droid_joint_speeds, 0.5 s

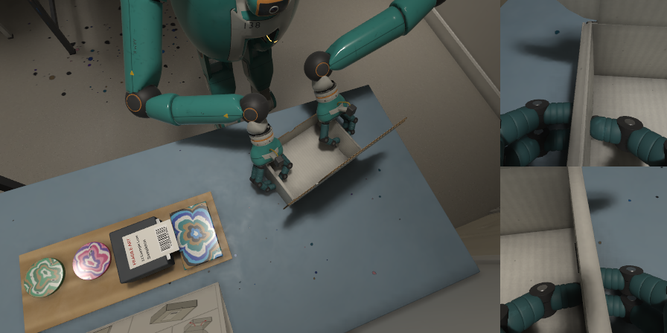R joints 37 34 -36 110 15 -82 138, 532 -163 16, 64 0 -76, 5 -100 3, 5, tips 0 -9 128, 12 13 131, -12 14 130. L joints 87 35 -97 108 -146 85 24, 506 72 31, 67 15 -72, 17 -98 -5, 7, tips 0 12 128, 12 -12 129, -12 -12 129. Torso joints 479. Base. Camera 671 -355 742, -28 20 -94, 47 88 4

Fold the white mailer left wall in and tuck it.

[0.00, 0.00, 0.00, -0.01, 0.00, 0.00, 0.00, 1.00, 0.000, 0.000, 0.000, 0.000, 0.000, 0.000, 0.000, 0.000, 0.000, -0.07, -0.03, -0.10, 0.01, -0.32, 0.01, 0.13, 1.00, 0.000, 0.014, 0.009, 0.000, -0.012, 0.008, 0.000, -0.009, 0.005, -0.001, 0.000, 0.000, 0.000]
